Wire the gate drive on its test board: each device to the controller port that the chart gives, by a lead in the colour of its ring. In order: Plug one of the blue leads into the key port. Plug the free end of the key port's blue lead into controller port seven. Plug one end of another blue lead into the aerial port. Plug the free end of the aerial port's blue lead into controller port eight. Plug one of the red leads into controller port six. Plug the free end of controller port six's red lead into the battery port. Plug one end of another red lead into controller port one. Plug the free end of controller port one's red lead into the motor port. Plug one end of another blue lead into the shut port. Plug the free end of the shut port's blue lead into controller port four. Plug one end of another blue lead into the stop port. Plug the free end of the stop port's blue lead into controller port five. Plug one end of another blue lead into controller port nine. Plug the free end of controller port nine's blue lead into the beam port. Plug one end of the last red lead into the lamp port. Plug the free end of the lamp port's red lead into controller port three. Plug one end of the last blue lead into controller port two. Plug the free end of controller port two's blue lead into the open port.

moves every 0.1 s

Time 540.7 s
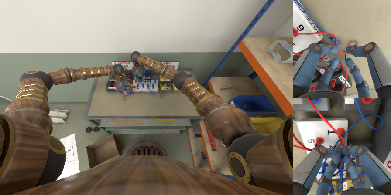C560 R484706421507599507570490570007t500487679i513500679m500513680r486500679e552617341 L450706382500600500531500405034t500527679i527500679m500474679r473500679e371599325 E500560

R501504498
R501503498
hold
R501501499
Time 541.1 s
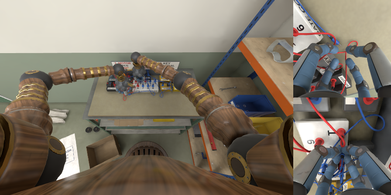C560 R484707421507599507570490570007t500487679i513500679m500513680r486500679e551617341 L450706383500600500531500405034t500527679i527500679m500474679r473500679e371599325 E500560

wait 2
Rt500527482i462500471m500459469r538500472
R501502499t500532477i455500462m500452460r545500463
R501505499t500533475i454500460m500451458r546500461
R501509499
